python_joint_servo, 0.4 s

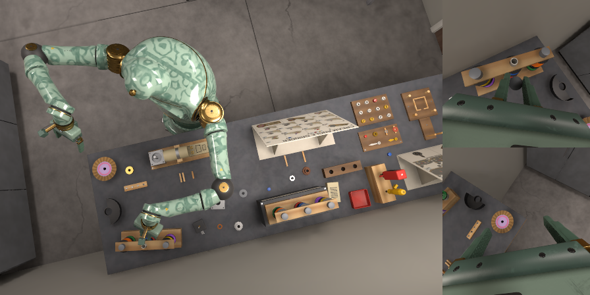R joints 129 54 -93 122 117 -104 -79, 508 -218 272, 54 0 -84, 0 -100 0, 110. L joints 110 46 -90 91 90 -83 -104, 677 272 210, 63 3 -77, 5 -100 0, 26. Torso joints 261. Base. Camera 300 417 1405, -11 -6 -99, -53 85 1
right.servo_j([2.252, 0.938, -1.619, 2.132, 2.038, -1.809, -1.379])
right.gripper.move(0.110)
left.servo_j([1.917, 0.806, -1.571, 1.584, 1.576, -1.455, -1.821])
left.gripper.move(0.026)
torso.move(0.261)
base.move(0.000, 0.000, 0.000)

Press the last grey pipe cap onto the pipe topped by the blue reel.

left.servo_j([1.883, 0.786, -1.562, 1.504, 1.544, -1.401, -1.891])
left.gripper.move(0.000)
